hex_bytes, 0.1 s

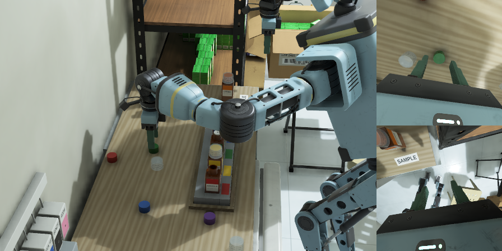R 281 922 1918, 1 100 0, 11 0 99, 56. L -122 1043 1501, 0 100 -1, 12 1 99, 54. Base. Camera 1102, 0 55 83, 100 1 0

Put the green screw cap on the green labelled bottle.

8008008008008008007D580B8048858008008009C6800800800
